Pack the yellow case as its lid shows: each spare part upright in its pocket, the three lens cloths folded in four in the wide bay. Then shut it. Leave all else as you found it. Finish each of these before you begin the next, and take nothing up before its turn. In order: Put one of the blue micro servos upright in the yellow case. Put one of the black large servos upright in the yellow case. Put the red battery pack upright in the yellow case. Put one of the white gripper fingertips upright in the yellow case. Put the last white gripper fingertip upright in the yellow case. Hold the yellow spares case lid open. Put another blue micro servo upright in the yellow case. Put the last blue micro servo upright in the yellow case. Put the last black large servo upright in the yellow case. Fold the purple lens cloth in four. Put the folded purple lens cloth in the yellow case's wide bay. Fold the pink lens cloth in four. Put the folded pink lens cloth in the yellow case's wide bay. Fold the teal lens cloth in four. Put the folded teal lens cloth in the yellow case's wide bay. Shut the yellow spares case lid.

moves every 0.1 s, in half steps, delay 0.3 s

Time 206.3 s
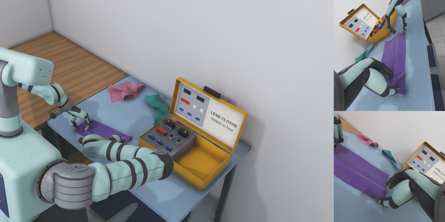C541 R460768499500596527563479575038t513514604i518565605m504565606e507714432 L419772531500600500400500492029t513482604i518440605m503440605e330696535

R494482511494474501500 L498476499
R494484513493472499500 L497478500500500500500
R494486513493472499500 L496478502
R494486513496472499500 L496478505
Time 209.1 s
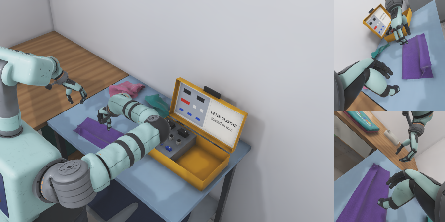C541 R447758521498600499431500573039t513513604i518565605m504565606e500693446 L412752552501600493401500486029t513482604i518440605m503440605e323682531

R493500505503486500500 L498492506500498500500
R496500502501490498500 L499492504
R499498502501492498500
R500496500 L500494500
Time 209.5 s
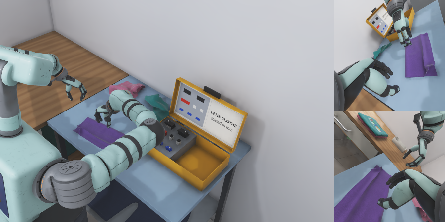C541 R446758524499600500420499561039t513513604i518565605m504565606e497698448 L411750555502600492401501485029t513482604i518440605m503440605e323682531

hold
hold
hold
R497506497500498500500
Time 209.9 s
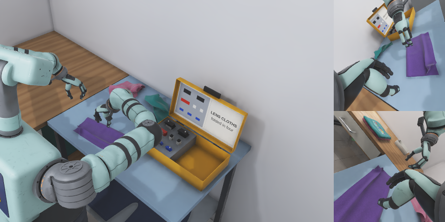C541 R445758525500600500418500557039t513513604i518565605m504565606e496698449 L411750556502600492401501484029t513482604i518440605m503440605e323682531

R493518496500496500500
R489530494500494500500 L500498497
R491538495500492500500
R491540495500492500500
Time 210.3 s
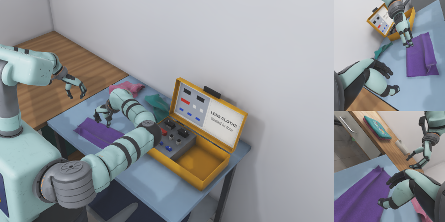C541 R444761525500600500417500555039t513513604i518565605m504565606e495700449 L411750556502600492401501484029t513482604i518440605m503440605e323682531

R493540496e482526506
R495532496
R498522496
R500510497
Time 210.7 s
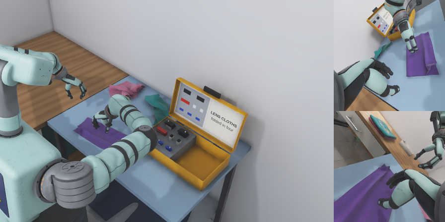C541 R442771525500600500414500551039t513513604i518565605m504565606e491707450 L411750556502600492401500484029t513482604i518440605m503440605e323682531

hold
hold
hold
hold
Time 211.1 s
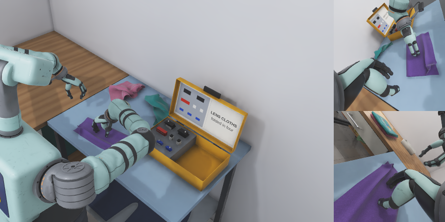C541 R442774525500600500414500551039t513513604i518565605m504565606e490709450 L411750556502600492401501484029t513482604i518440605m503440605e323682531

R500498497
R500500497
hold
R501498496
R501500496
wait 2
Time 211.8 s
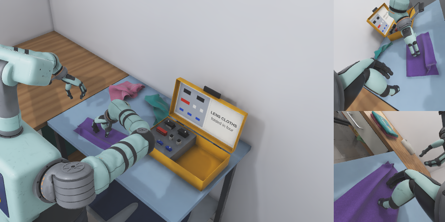C541 R442774525500600500414500551039t513513604i518565605m504565606e490709450 L411750556502600492401501484029t513482604i518440605m503440605e323682531

R500498497t500503500i500497500m500497500
Rt500505500i500495500m500495500
R500500497t500505500m500495500
R500502497t500505500i500495500m500495500
Ri500495500m500495500
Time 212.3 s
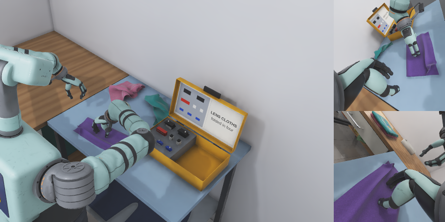C541 R442774524500600500414500551035t513515604i518563605m504563605e490709450 L411750556502600492401501484029t513482604i518440605m503440605e323682531

Rt500504500m500495500
Rt500504500i500495500m500495500
Rt500504500i500495500m500495500
Rt500505500i500495500m500495500
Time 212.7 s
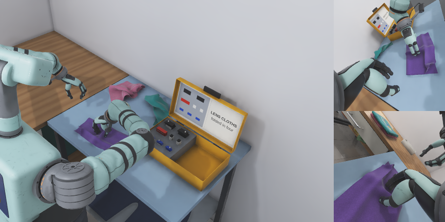C541 R442774524500600500414500551026t513519604i518557605m504556605e490710450 L411750556502600492401501484029t513482604i518440605m503440605e323682531

Rt500505500i500495500m500495500
Rt500505500i500495500m500495500
Rt500505500i500495500m500495500
Rt500505500i500495500m500495500
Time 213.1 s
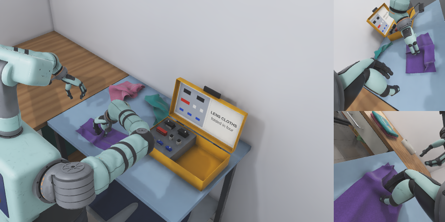C541 R442774524500600500414500551016t513523605i518551605m504550605e490710450 L411750556502600492401501484029t513482604i518440605m503440605e323682531

Rt500506500i500495500m500495500
Rt500507500i500494500m500495500
Rt500507499i500494499m500495500
Rt500505499i500494498m500495499
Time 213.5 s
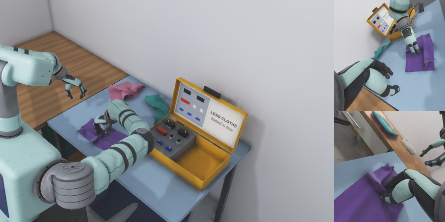C541 R442774525500600500414500551006t512527605i518546606m504545605e490709450 L411750556502600492401501484029t513482604i518440605m503440605e323682531

Rt501509497i499495498m500498498
Rt502520493i498490496m500495497
R501502496t503529487i498485492m501492495
Rt504530486i498483491m501491495
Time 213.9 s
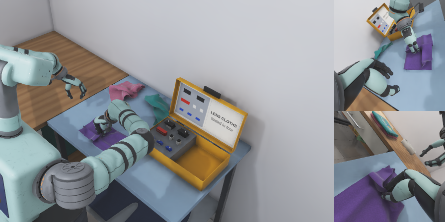C541 R442774525500600500414500551001t512528605i518541605m503542605e490709450 L411750556502600492401501484029t513482604i518440605m503440605e323682531

Ri499483491
hold
hold
hold
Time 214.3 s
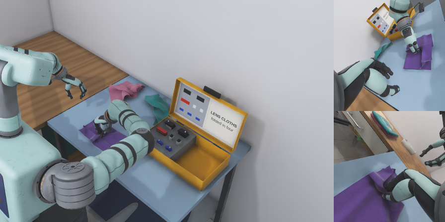C541 R442774524500600500414500551000t512530605i518541605m504543605e490709450 L411750556502600492401501484029t513482604i518440605m503440605e323682531

R500494497
R501490498
R501482498
R501474496
R499466494
R500460497
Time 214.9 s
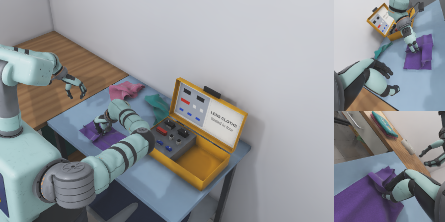C541 R442773525500600500414500551000t512530605i518541605m504543605e491708450 L411750556502600492401500484029t513482604i518440605m503440605e323682531

R500454497
R500450497500498500500
R501448496
R503448497
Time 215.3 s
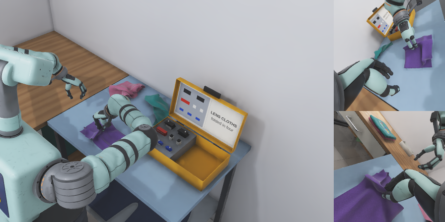C541 R442765524500600500414500551000t512530605i518541605m504543605e493703450 L411750556502600492401501484029t513482604i518440605m503440605e323682531

R500448497
R500448497e502466504
R500448497
R500448497
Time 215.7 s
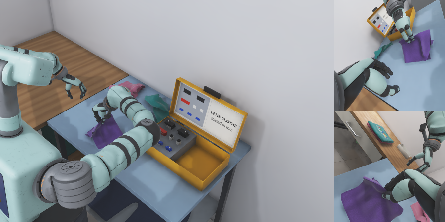C541 R443754525500600500414500551000t512530605i518541605m504543605e495697450 L411750556502600492401501484029t513482604i518440605m503440605e323682531

R501452496
R501460496
R501466498
R501472498
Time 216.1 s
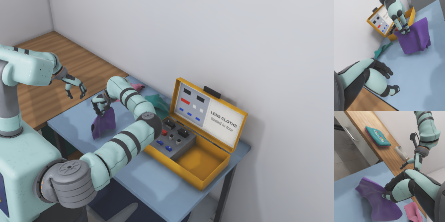C541 R443742524500600500414500551000t512530605i518541605m504543605e496690450 L411750556502600492401501484029t513482604i518440605m503440605e323682531

R500478497
R500482497
hold
hold
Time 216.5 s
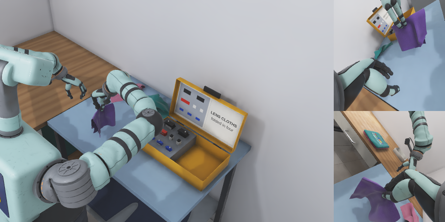C541 R443737525500600500414500551000t512530605i518541605m504543605e496687450 L411750556502600492401501484029t513482604i518440605m503440605e323682531

hold
hold
hold
hold
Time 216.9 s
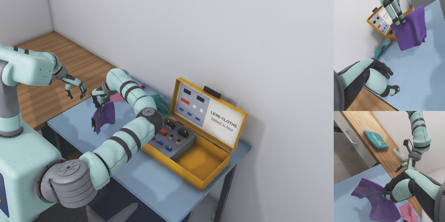C541 R443737525500600500414500551000t512530605i518541605m504543605e496686450 L411750556502600492401501484029t513482604i518440605m503440605e323682531

hold
hold
hold
hold
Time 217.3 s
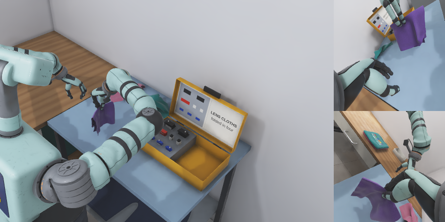C541 R443737525500600500414500551000t512530605i518541605m504543605e496686450 L411750556502600492401501484029t513482604i518440605m503440605e323682531

hold
hold
hold
hold
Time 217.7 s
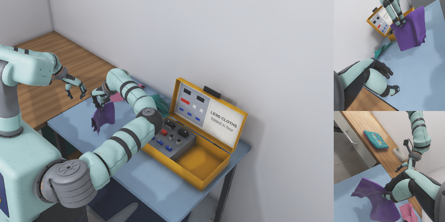C541 R443737525500600500414500551000t512530605i518541605m504543605e496686450 L411750556502600492401501484029t513482604i518440605m503440605e323682531

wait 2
R506494492500502500500
R512490489500506500500
R515486484500510500500
R521484481500514500500
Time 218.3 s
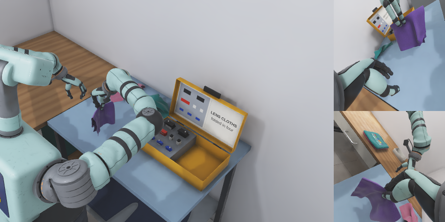C541 R443736524500600500414500551000t512530605i518541605m504543605e497686449 L411750556502600492401501484029t513482604i518440605m503440605e323682531

R527482476500518500500
R534478474500520500500e528468469
R540474470500524500500
R545472467500526500500
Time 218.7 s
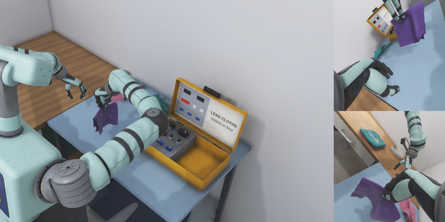C541 R448734521500600500420500560000t512530605i518541605m504543605e502682444 L411750556502600492401501484029t513482604i518440605m503440605e323682531

R549472465500528500500
R549472465500528500500
R551476467498528499500
R554478469498528499500
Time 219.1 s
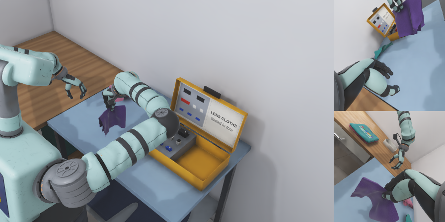C541 R458728515500600501434500575000t512530605i518541605m504543605e509674434 L411750556502600492401501484029t513482604i518440605m503440605e323682531

R557482472499528502500
R558484473499528502500e516476456
R563488471498528499500
R564488472498528499500
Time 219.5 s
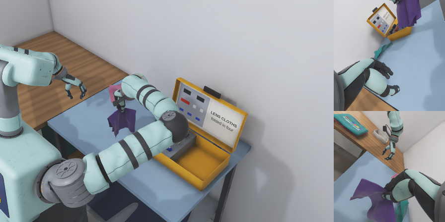C541 R471724508500600500454500589000t511530605i518540605m504543605e514667424 L411750556502600492401501484029t513482604i518440605m503440605e323682531

R566490474500528500500
R567494475500528500500
R567494475500528500500
R567492475498528499500
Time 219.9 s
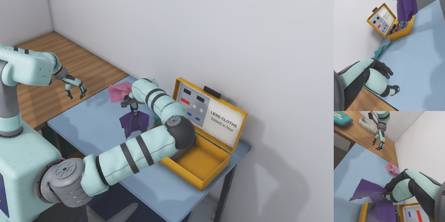C541 R484722503500600500472500596000t511530605i518540605m504543605e517663413 L411750556502600492401501484029t513482604i518440605m503440605e323682531

R567492475500528497500
R566492474501528498500
R566492474500528500500e502492473
R566494476500528500500i498484492e501492477
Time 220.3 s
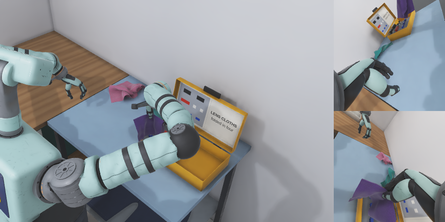C541 R499721498500600500493500600000t511530605i518540605m504543605e519662405 L411750556502600492401501484029t513482604i518440605m503440605e323682531

R566496479498528499500
R568498480498528499500
R568502483500528500500m500490495
R568504486501528498500
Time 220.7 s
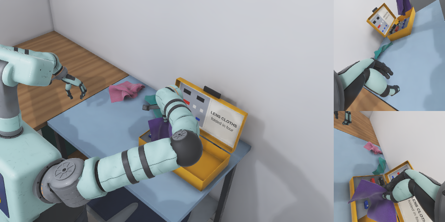C541 R514720493500600500514500599000t511530605i518540605m504543605e520660398 L411750556502600492401501484029t513482604i518440605m503440605e323682531

R569508489500528497500
R569510492500528500500
R571512496500528500500
R569514497500528497500
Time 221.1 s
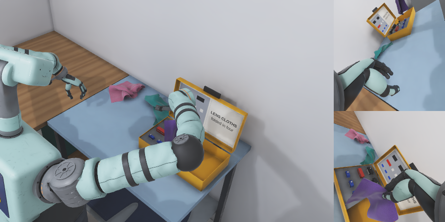C541 R531722490500600500538501593000t511530605i517540605m507543606e520662396 L411750556502600492401500484029t513482604i518440605m503440605e323682531

R561514498500526497500
R552512499501522498500
R544510500501518498500e499508523
R536508501501516498500e496502520
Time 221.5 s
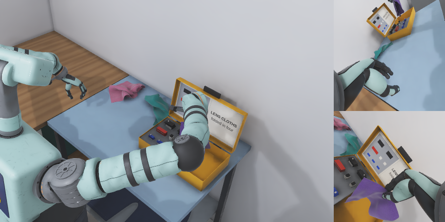C541 R546726490500600499556501583000t511530605i517539605m507543606e521664399 L411750556502600492401500484029t513482604i518440605m503440605e323682531

R527504499501512498500
R518502497500508500500
R510498498
hold
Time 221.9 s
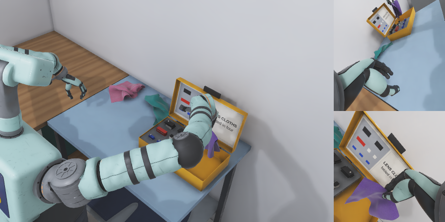C541 R553728491500600500564500577000t511530605i517539605m507543606e521665402 L411750556502600492401500484029t513482604i518440605m503440605e323682531

R497498497500500497500
R497498497
hold
hold
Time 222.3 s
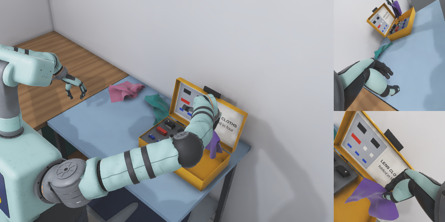C541 R555728491500600500565500576000t511530605i517539605m507543606e521666403 L411750556502600492401500484029t513482604i518440605m503440605e323682531

hold
hold
R498496499
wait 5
R494498492
R489498485
R484498479
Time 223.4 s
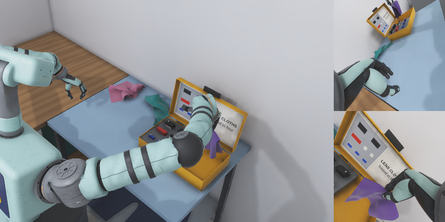C541 R554728491500600500565500576000t511530605i517539605m507543606e521665403 L411750556502600492401500484029t513482604i518440605m503440605e323682531

R479498475
R474498468
R469500462500500503500
R463500457
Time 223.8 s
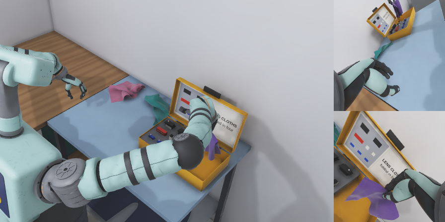C541 R551729487501600500565500576000t511530605i517539605m507543606e521664399 L411750556502600492401500484029t513482604i518440605m503440605e323682531

R458500453
R457500452
R458502450
R460508451
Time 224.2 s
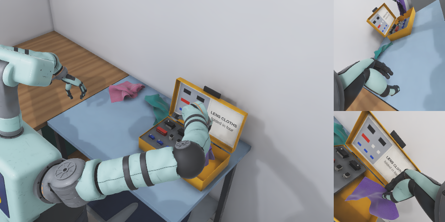C541 R543729478500600500565500576000t511530605i517539605m507543606e521662389 L411750556502600492401501484029t513482604i518440605m503440605e323682531

R460514451
R461518453e495500468
R461520455
R466526462
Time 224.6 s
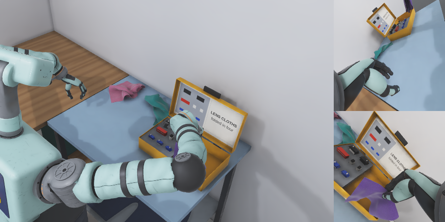C541 R534731468500600500565500576000t511530605i517539605m507543606e520662379 L411750556502600492401501484029t513482604i518440605m503440605e323682531

R476536470
R487544484
R498550499
R510548510
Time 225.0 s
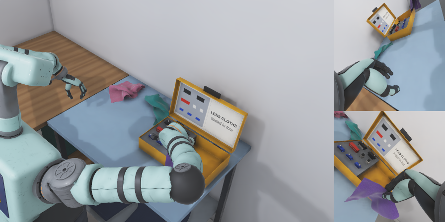C541 R528738460500600500565500576000t511530605i517539605m507543606e520664373 L411750556502600492401500484029t513482604i518440605m503440605e323682531

R519540521
R526530532
R534524538e509514549
R537520540e507510552
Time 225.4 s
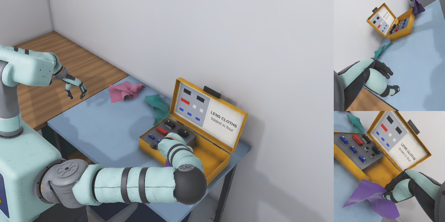C541 R530749462499600500565501576000t511530605i517539605m507543606e522669379 L411750556502600492401500484029t513482604i518440605m503440605e323682531

R535518542
R534516538
R530516533
R524512527
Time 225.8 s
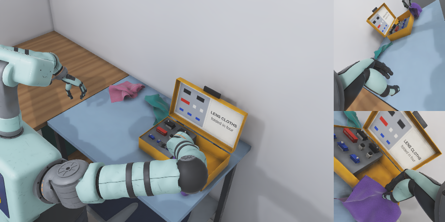C541 R538755472499600499565501576000t511530605i517539605m507543606e523671390 L411750556502600492401500484029t513482604i518440605m503440605e323682531

R519510521
R514508514
R510504510
hold
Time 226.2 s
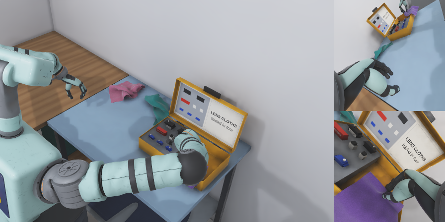C541 R544759478499600500565501576000t511530605i517539605m507543606e524675397 L411750556502600492401500484029t513482604i518440605m503440605e323682531

hold
hold
hold
hold
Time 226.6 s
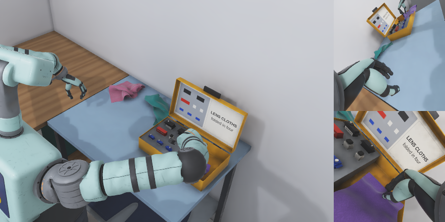C541 R544759479499600500565501576000t511530605i517539605m507543606e524675398 L411750556502600492401500484029t513482604i518440605m503440605e323682531

hold
hold
hold
hold
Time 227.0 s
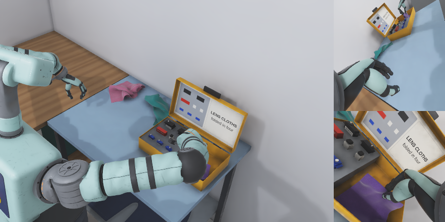C541 R544759479499600500565500576000t511530605i517539605m507543606e524676398 L411750556502600492401500484029t513482604i518440605m503440605e323682531

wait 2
R500498500
R502500501
R505504504
R509506508
R511510512499500502500
R513514516497500503500
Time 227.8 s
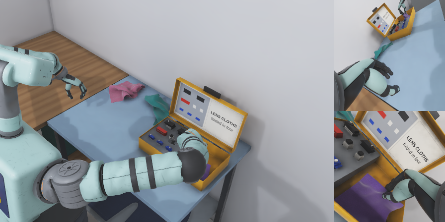C541 R545760481499600500565501576000t511530605i517539605m507543606e524676399 L411750556502600492401500484029t513482604i518440605m503440605e323682531

R516516518496500502500
R518518520497500500500
R518518520497502503500
R518516520497502503500
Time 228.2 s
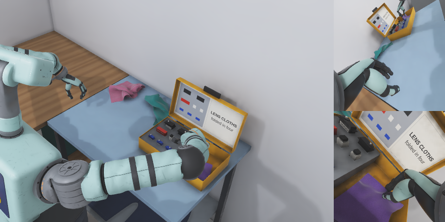C541 R548763484498600498565503576000t511530605i517539605m507543606e523679405 L411750556502600492401500484029t513482604i518440605m503440605e323682531

R517518517496500502500e491522536
R516516515496500502500e491522534
R513512513497500503500e491522526
R508508509
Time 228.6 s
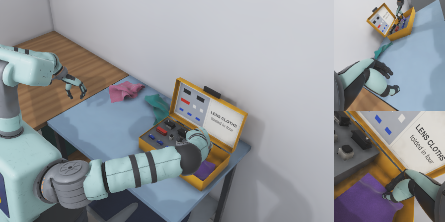C541 R552768488495600495565507576000t511530605i517539605m507543606e522683412 L411750556502600492401500484029t513482604i518440605m503440605e323682531

R503504505500500500500
hold
hold
R500498497
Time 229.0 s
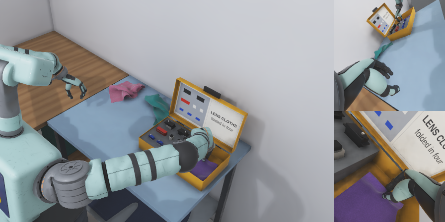C541 R554771491493600493565510576000t511530605i517539605m507543606e521687416 L411750556502600492401500484029t513482604i518440605m503440605e323682531

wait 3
Rt504521491i499492495m497494496
Rt503505498i500508501m497505499
Rt502493500i501518502m498512500
Rt502490500i501515500m499513500
